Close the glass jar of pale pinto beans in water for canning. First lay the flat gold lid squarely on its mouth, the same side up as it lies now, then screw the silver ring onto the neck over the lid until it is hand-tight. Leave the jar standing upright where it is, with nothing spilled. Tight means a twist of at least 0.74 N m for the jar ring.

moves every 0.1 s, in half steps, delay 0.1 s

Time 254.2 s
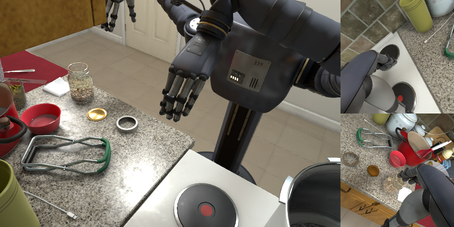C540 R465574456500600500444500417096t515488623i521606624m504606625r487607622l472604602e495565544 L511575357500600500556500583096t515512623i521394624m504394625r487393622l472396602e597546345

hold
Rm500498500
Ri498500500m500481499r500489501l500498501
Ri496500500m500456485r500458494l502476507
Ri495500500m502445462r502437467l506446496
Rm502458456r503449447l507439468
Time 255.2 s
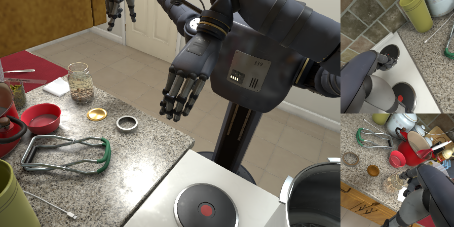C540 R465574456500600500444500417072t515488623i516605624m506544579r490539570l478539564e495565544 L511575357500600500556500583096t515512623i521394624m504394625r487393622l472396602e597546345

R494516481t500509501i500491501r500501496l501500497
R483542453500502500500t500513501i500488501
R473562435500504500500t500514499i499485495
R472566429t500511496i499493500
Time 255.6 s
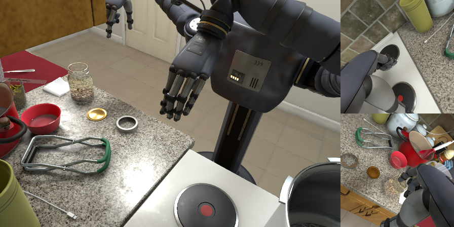C540 R463580449500600500443500418056t515498624i516594625m506544574r490540567l479539560e492565542 L511575357500600500556500583096t515512623i521394624m504394625r487393622l472396602e597546345

R474564431500504500500i500495496
R474564431t500504500i500497500l500500499
R474564431498504501500t500507503i501490499m500500498r500500498l500500498
R474564431t500500499i500500499m501500500r500500499l500500499
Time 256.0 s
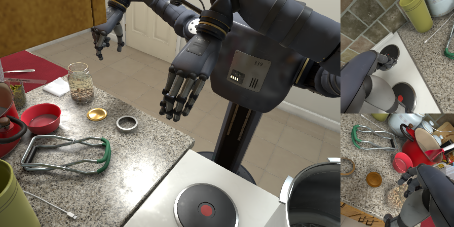C540 R457594434501600501441501419043t515507622i515586622m506544574r490540566l479539560e480565533 L511575357500600500556500583096t515512623i521394624m504394625r487393622l472396602e597546345

R474564429499504503500t500505497i500497500m500500499
R472564429t500509496i500494499m500500497r500501498l500500498
R472564431500504500500t499497499i500503499m500500501r500500501l500500501e436646401
R473566433500504500500t498494499e461622408
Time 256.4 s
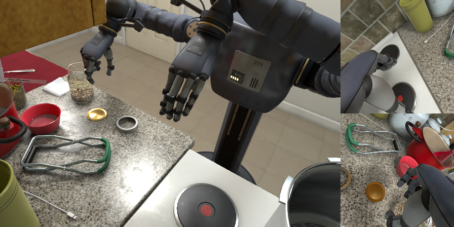C540 R451608419500600500439500421031t515515620i515579621m506544572r490541564l479539558e464583517 L511575357500600500556500583096t515512623i521394624m504394625r487393622l472396602e597546345

R481572447499504503500e485572444
R491586471
R497568490501502502500t500499500
R500532500
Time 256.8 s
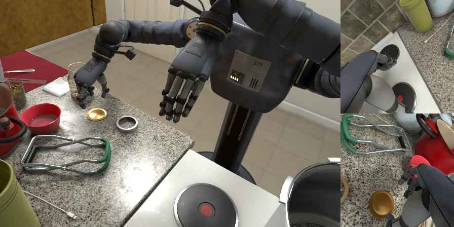C540 R448625410500600500437501422043t513508619i515587621m506544575r490540566l479539560e459601506 L511575357500600500556500583096t515512623i521394624m504394625r487393622l472396602e597546345

R500506500
Rt502500500
hold
hold
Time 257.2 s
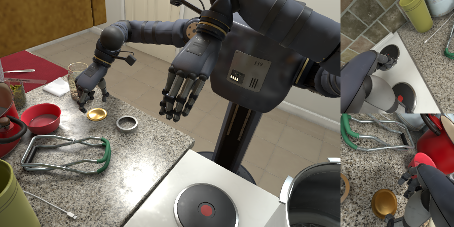C540 R447627410500600500437500422043t515507619i515587621m506544575r490540566l479539560e459601506 L511575357500600500556500583096t515512623i521394624m504394625r487393622l472396602e597546345

R503520503
R504538505
R503538503
R503528501
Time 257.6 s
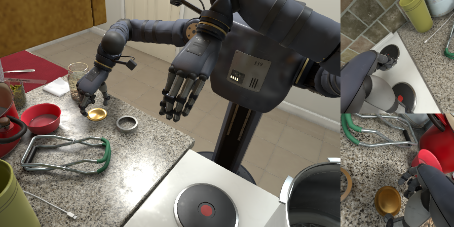C540 R448632410500600500437500422043t515507619i515587621m506544575r490540566l479539560e460601508 L511575357500600500556500583096t515512623i521394624m504394625r487393622l472396602e597546345

R502520499
R500514500
R500508500
hold
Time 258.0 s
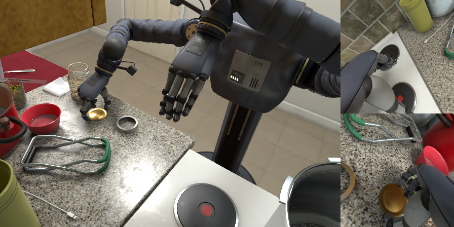C540 R448636410500600500437500422043t516507619i515587620m506544575r490540566l479539560e461600509 L511575357500600500556500583096t515512623i521394624m504394625r487393622l472396602e597546345

hold
R500508500t500501497i500497494
R500510500t500503498i500498500
R500512500t500506499i500495500m500500498r500500498l500500499
R500512500t500510499i500492500m500500497r500500497l501500497
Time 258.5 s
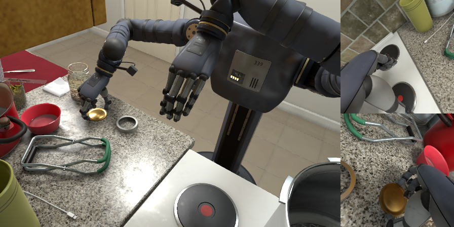C540 R448636410500600500437500422041t515508617i515584617m506544575r490540566l479539560e461601509 L511575357500600500556500583096t515512623i521394624m504394625r487393622l472396602e597546345

R500512500t500506499i500495499m500500497
Rm500500497r500500497l501500497
R498504501i501496499m500500497r500500497l500500498
R498494501t501505500m500500497l500500498
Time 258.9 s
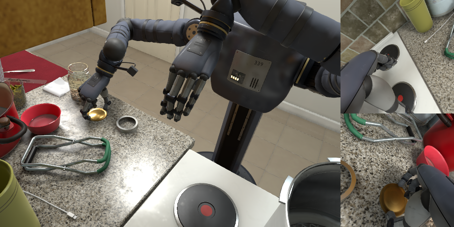C540 R448636410499600500437500422036t515512616i515581618m506544571r490540563l479539557e461600510 L511575357500600500556500583096t515512623i521394624m504394625r487393622l472396602e597546345

R498474501t501506499i501495499m500500497r500500497l500500498
R500448500t500507499i500494499m500500497l501501498
R502422499m500500497r500501497l501501498
R502404499m500500497l500501498
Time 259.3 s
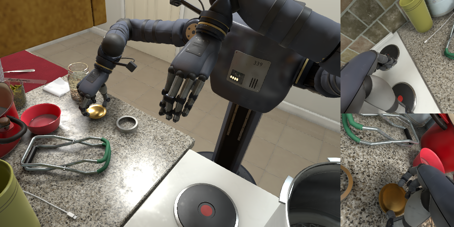C540 R448631410500600500437500422035t516513616i515581617m507544567r490540560l479540554e460600508 L511575357500600500556500583096t515512623i521394624m504394625r487393622l472396602e597546345

R502396499i501494499m500500497
R498394501m500501498r499501498l500501499
R494396508m500501498l500501499
R485404519
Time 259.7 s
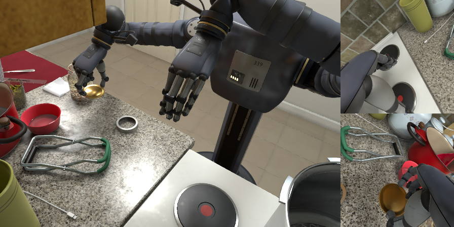C540 R448612410500600500437500423035t515513616i515581617m507544564r490541558l479541552e457601499 L511575357500600500556500583096t515512623i521394624m504394625r487393622l472396602e597546345

R466432544r500502499
R449462566
R447484571
R452496561
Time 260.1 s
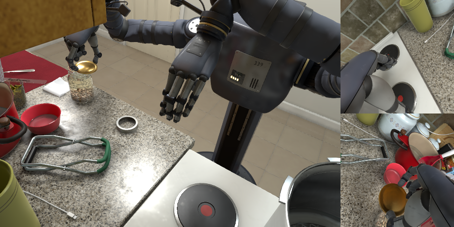C540 R441594419500600501437500422036t515513616i515581617m507545562r490543556l478542551e456596500 L511575357500600500556500583096t515512623i521394624m504394625r487393622l472396602e597546345

R459500550
R468508539e559384595
R478516530e554400567
R487514519
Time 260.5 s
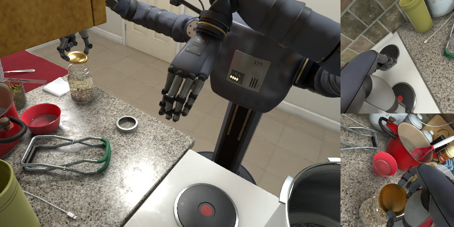C540 R432594431500600501437501422036t515513616i515581617m507545562r490543556l478542551e466579520 L511575357500600500556500583096t515512623i521394624m504394625r487393622l472396602e597546345

hold
hold
hold
hold
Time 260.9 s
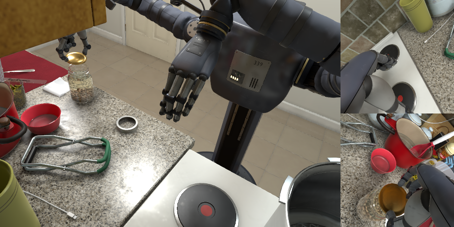C540 R430596433500600500437500422036t515513616i515581617m507545562r490543556l478542551e470572524 L511575357500600500556500583096t515512623i521394624m504394625r487393622l472396602e597546345

hold
hold
R501500502 L500500500
hold
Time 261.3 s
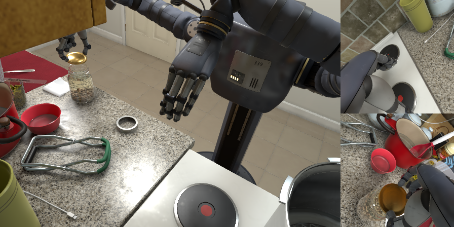C540 R430596433500600500437500422036t515513616i515581617m507545562r490543556l478542551e470573524 L511575357500600500556500583096t515512623i521394624m504394625r487393622l472396602e597546345

hold
hold
hold
R500520500
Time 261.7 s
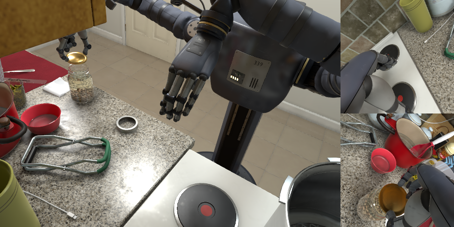C540 R431596433500600500437500422036t515513616i515581617m507545562r490543556l478542551e470572524 L511575357500600500556500583096t515512623i521394624m504394625r487393622l472396602e597546345

R499538498
R502536499
R502524499
R500514500
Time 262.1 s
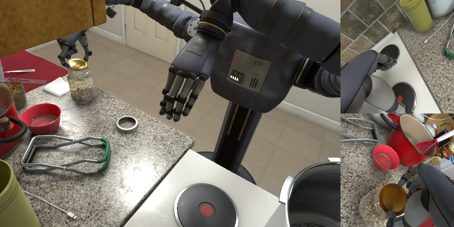C540 R431602433500600500437500422036t515513616i515581617m507545562r490543556l478542551e472570526 L511575357500600500556500583096t515512623i521394624m504394625r487393622l472396602e597546345

R500510500
R500506500
R500504500
R500506500
Rt500505499i500495499
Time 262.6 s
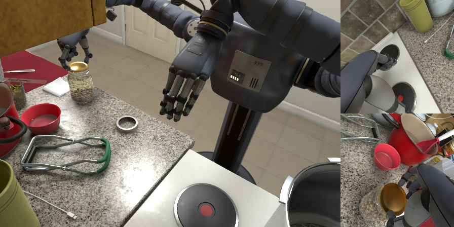C540 R431604433500600500437500422036t515513616i515581617m507545562r490543556l478542551e472570526 L511575357500600500556500583096t515512623i521394624m504394625r487393622l472396602e597546345

R500504500t500501500i500498500
R500502500t500499502i500500502
R499500498i500501502
R500498500
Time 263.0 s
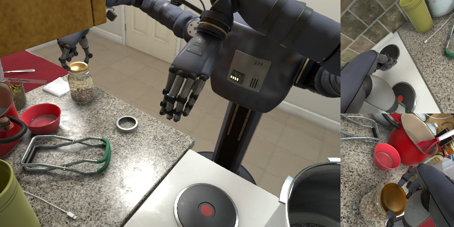C540 R431604433500600500437500422036t515513617i515581618m507545562r490543556l478542551e472570526 L511575357500600500556500583096t515512623i521394624m504394625r487393622l472396602e597546345

R500496500
R500492500
R500482500t500499501m500499502r500499501l500499501
R500474500t500497500i500502499m500499506r500500503l500499504
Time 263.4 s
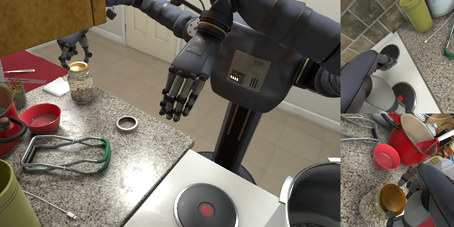C540 R431603433500600501437500422037t515512618i515583619m507545562r490543556l478542551e472570526 L511575357500600500556500583096t515512623i521394624m504394625r487393622l472396602e597546345

R500470500t500497500m500498507r500499504l500499503
R502470499i500502500m500499507r500497504l501499506
R502480499t500498499i500502500m500500506r500498505
R500492500r500499505
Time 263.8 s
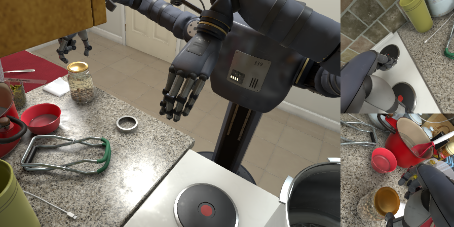C540 R431596433500600500437500422040t515509618i515585619m507543571r490540561l479540556e470572525 L511575357500600500556500583096t515512623i521394624m504394625r487393622l472396602e597546345

Rt500499500l500500502
Rm500500501r500500502
Rr500500501l500499501
Rr500500501
R499500498
hold
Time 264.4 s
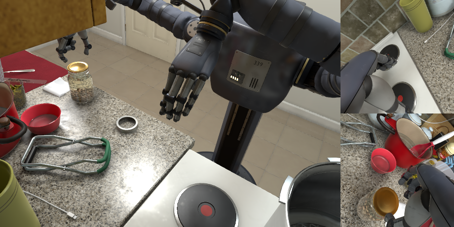C540 R431596433500600500437500422042t515508618i515586618m507543574r490540565l478539560e470572524 L511575357500600500556500583096t515512623i521394624m504394625r487393622l472396602e597546345

hold
hold
Rt500499500i500501501m500500501
Rt500495503i502506504m499501512
Rt502489505i505513506m498510532
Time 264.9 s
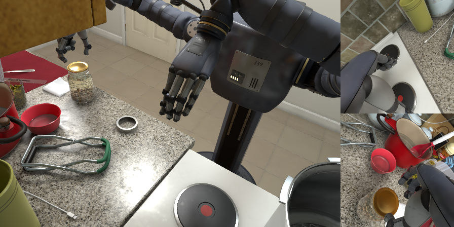C540 R430596433500600500437500422043t515508618i515587619m506543575r490540566l478539560e470573524 L511575357500600500556500583096t515512623i521394624m504394625r487393622l472396602e597546345

Rt499484505i505513505m499539546
Rt499486502i506510502m501559537
Rt500491500m502545518
Rt500496500i503504500m502529503
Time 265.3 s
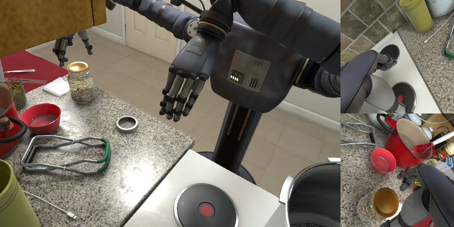C540 R430596433500600500437500422090t515490623i522602625m505588625r490540566l478539560e470573524 L511575357500600500556500583096t515512623i521394624m504394625r487393622l472396602e597546345

hold
Rm500507500
R501500497
R521498485500490500500
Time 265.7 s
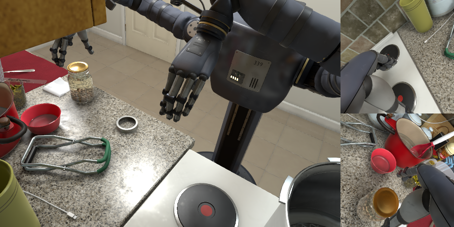C540 R430596433500600500437500422096t515488623i524605624m507606625r490540566l478539560e470573524 L511575357500600500556500583096t515512623i521394624m504394625r487393622l472396602e597546345

R544496467500478500500t500506502i500496501m500498500
R560496456500468500500i500494501m500495500
R565498453500466500500t500505501
R565500453499466498500m500495500
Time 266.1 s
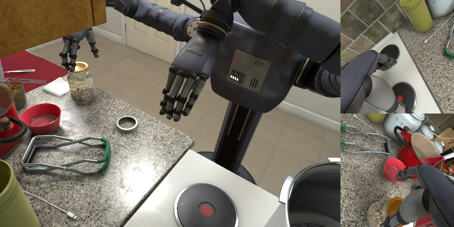C540 R440595426500600500452500413094t515493625i523600625m506603625r490540566l478539560e465579519 L511575357500600500556500583096t515512623i521394624m504394625r487393622l472396602e597546345

R564500451499464498500t500502500i500498500m500499500
R567504452500464500500t500500499i501500500m500499500
R569512451501464502500t500499500i500501500m500499500
R562526456500464500500t500499500i500501500
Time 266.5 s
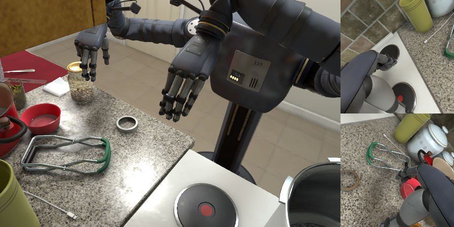C540 R454596415500600500476500403090t515495624i524599625m506601625r490540566l478539560e457596503 L511575357500600500556500583096t515512623i521394624m504394625r487393622l472396602e597546345

R555540460499464498500
R548554466499466498500
R543562470500466500500
R539566471500466500500
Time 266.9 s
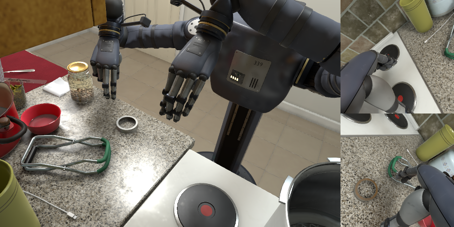C540 R466606407500600500502500400091t515494624i524600625m506600625r490540566l478539560e456603494 L511575357500600500556500583096t515512623i521394624m504394625r487393622l472396602e597546345

R537566472500464500500
R537568472500464500500
R536566474499466498500
R524544484499478498500
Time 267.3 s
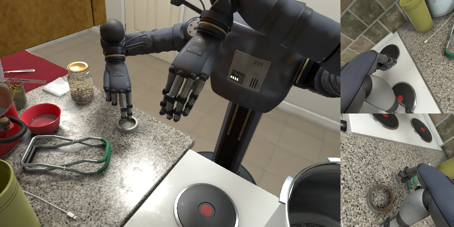C540 R474620400500600500529500404091t515494624i524599625m506600625r490540566l478539560e457611491 L511575357500600500556500583096t515512623i521394624m504394625r487393622l472396602e597546345

R511516495
hold
hold
hold
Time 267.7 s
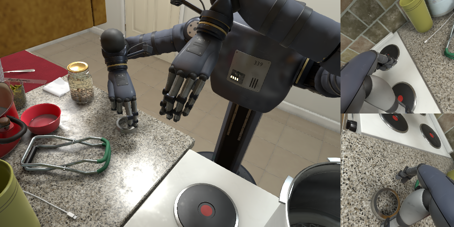C540 R476624399500600500535500406091t515494624i524599625m506600625r490540566l478539560e458615489 L511575357500600500556500583096t515512623i521394624m504394625r487393622l472396602e597546345

hold
R496518501t500501500i500499500
R494534502t500508501i500496501m500496500r500500499l500500499
R496534501t500503500i500497500m500497500r500500501l501500500
R498526501t500508501i500496501m500496500r500500499l501500499
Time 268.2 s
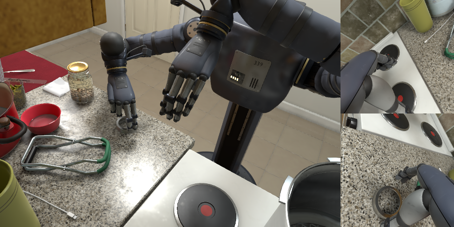C540 R476628399500600500535500406087t515496625i524598626m506599625r490540566l478539559e459616491 L511575357500600500556500583096t515512623i521394624m504394625r487393622l472396602e597546345

R500522500t500498499i500500499m500499500r500500501l500500501
R500520500
Rm500501500
R500504500
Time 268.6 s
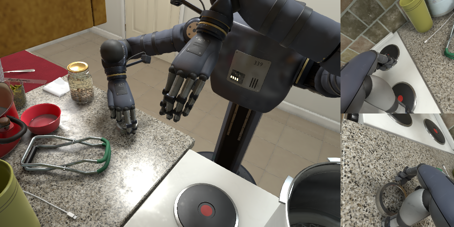C540 R475633399500600500535500406082t515499625i524596625m506596625r490540566l479539560e460617493 L511575357500600500556500583096t515512623i521394624m504394625r487393622l472396602e597546345

hold
Rt500509500i500490500m500491500
Rt500513500i500486500m500488500
Rt500513500m500488500
Rt500504500i500498500m500499499r500500499l501500499
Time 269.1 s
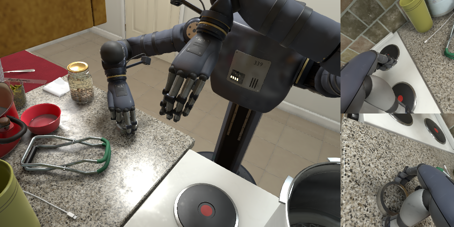C540 R475634399500600500535500406070t515504624i524588625m506589625r490540566l478539560e460617493 L511575357500600500556500583096t515512623i521394624m504394625r487393622l472396602e597546345

Rt501519500i499493501m500494499r500500498l501501498
Rt502533496i499486500m500487498r500500497l501500497
Rt503539493i498481498m500483497r500500497
Rt502537493i498480498m499482497r500500497l501500497
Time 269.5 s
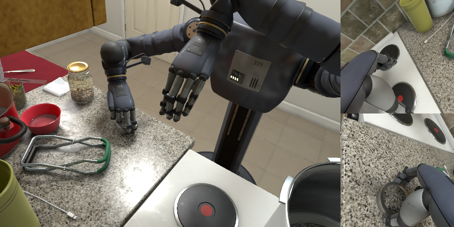C540 R475634399500600500535500406066t515507625i524587626m506588625r490540565l479539558e460617493 L511575357500600500556500583096t515512623i521394624m504394625r487393622l472396602e597546345

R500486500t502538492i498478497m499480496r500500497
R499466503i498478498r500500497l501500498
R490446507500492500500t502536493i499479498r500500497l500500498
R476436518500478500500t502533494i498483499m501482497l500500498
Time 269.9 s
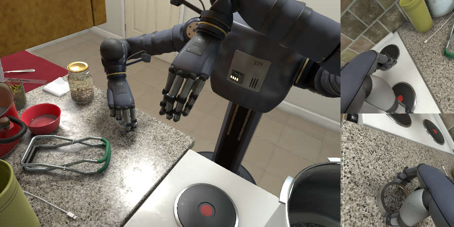C540 R475630399500600500535500406063t515508625i524585625m505588625r490540561l480539555e459616492 L511575357500600500556500583096t515512623i521394624m504394625r487393622l472396602e597546345

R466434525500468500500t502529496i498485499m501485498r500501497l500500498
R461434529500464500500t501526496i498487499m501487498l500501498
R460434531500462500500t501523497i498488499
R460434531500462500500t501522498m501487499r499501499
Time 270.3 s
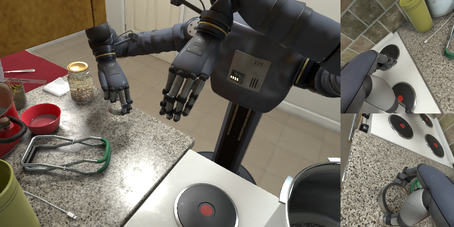C540 R469616404500600500554500416064t515508625i524585625m506588625r491540558l479540553e457611489 L511575357500600500556500583096t515512623i521394624m504394625r487393622l472396602e597546345

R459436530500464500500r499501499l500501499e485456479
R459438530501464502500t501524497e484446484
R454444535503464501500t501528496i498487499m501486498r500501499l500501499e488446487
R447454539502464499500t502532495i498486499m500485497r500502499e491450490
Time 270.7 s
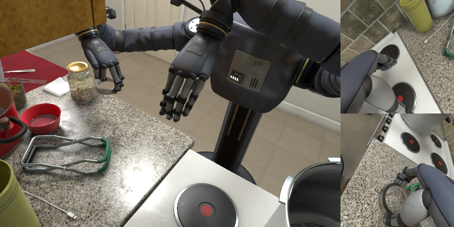C540 R460602411500600499575500434064t515507624i524585625m506587625r490541557l478541551e454603484 L511575357500600500556500583096t515512623i521394624m504394625r487393622l472396602e597546345

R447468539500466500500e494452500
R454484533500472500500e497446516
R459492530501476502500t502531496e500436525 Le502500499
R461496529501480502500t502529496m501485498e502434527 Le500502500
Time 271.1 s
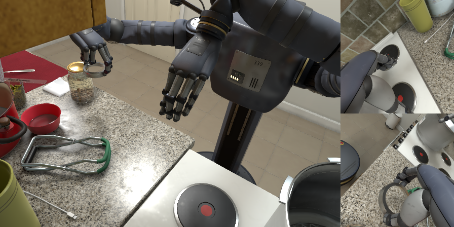C540 R449595419500600500589499454064t515507624i524585625m505587625r490543556l478541551e452591485 L511575357500600500556500583096t515512623i521394624m504394625r487393622l472396602e597546345

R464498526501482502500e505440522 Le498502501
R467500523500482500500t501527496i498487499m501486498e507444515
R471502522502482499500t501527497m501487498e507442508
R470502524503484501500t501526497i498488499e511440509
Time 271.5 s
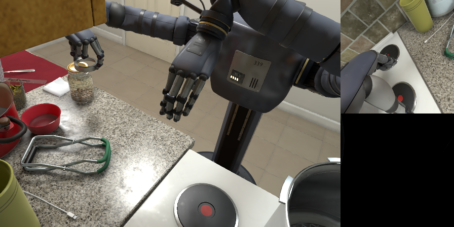C540 R441595425500600500595500468064t515507624i524585625m506587625r490543556l478541551e453578489 L511575357500600500556500583096t515512623i521394624m504394625r487393622l472396602e597546345

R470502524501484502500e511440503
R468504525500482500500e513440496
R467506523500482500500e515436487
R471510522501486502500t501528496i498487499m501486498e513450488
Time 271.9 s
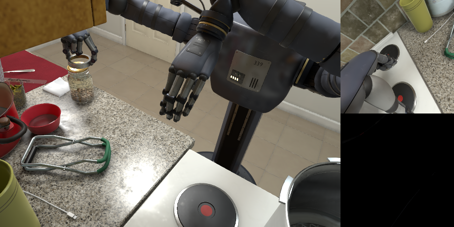C540 R434595430500600500598500481064t515507624i524585625m506587625r490543556l478541551e455565490 L511575357500600500556500583096t515512623i521394624m504394625r487393622l472396602e597546345

R483520514t501529496i498486499e503488497
R494526506m501485498e497512503
R499518503m501486498e497512503
Rt502528496i498487499
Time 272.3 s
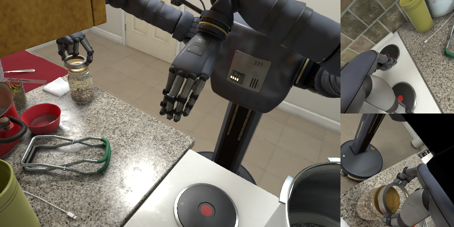C540 R430599433500600500599500487064t515507624i524585625m506587625r490543556l478541551e457561489 L511575357500600500556500583096t515512623i521394624m504394625r487393622l472396602e597546345

Rt502527497
hold
R503500501
R502502508
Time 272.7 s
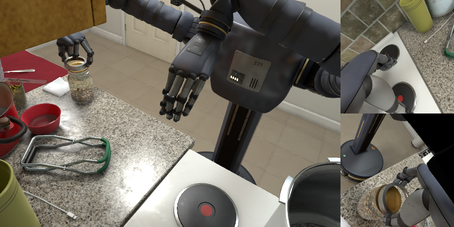C540 R430599433500600500599500487064t515507624i524585625m506588625r490543556l478541551e457561489 L511575357500600500556500583096t515512623i521394624m504394625r487393622l472396602e597546345

R503502510t502530496i498486499
R502504508e496514508
R503506503e495516506
R503508501
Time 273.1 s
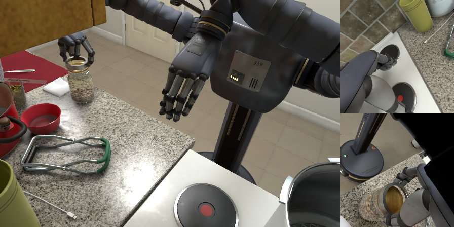C540 R430600434499600500599501487064t515507624i524585625m506587625r490543556l478541551e456563491 L511575357500600500556500583096t515512623i521394624m504394625r487393622l472396602e597546345

R500506500
R500506500
R500506500
R500506500
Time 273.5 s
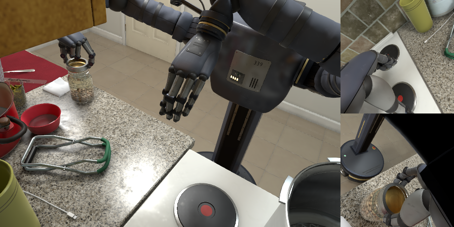C540 R431602435500600500599500487064t515507624i524585625m506587625r490543556l478541551e456564491 L511575357500600500556500583096t515512623i521394624m504394625r487393622l472396602e597546345

R500506500
hold
hold
hold
